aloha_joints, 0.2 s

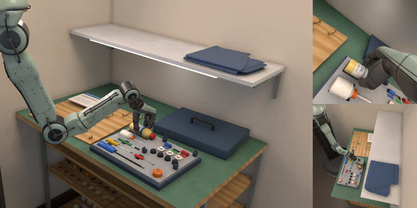R joints -12 13 110 19 -91 -26, 577 192 861, -2 1 -100, 72 69 0, 42, tips 19 25 149, 31 86 150, 9 86 150, -13 51 67. Torso joints 611. Base. Camera 467 -1253 1625, 11 91 -40, 99 -9 6
[-0.207, 0.224, 1.922, 0.339, -1.586, -0.446, 0.36, 0.019, 0.025, 0.149, 0.031, 0.086, 0.150, 0.009, 0.086, 0.150, -0.013, 0.051, 0.067, 0.611, 0.000, 0.000, 0.000]

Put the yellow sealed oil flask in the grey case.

[-0.215, 0.217, 1.925, 0.335, -1.578, -0.441, 0.23, 0.022, 0.043, 0.145, 0.030, 0.077, 0.148, 0.008, 0.078, 0.148, -0.013, 0.050, 0.068, 0.611, 0.000, 0.000, 0.000]
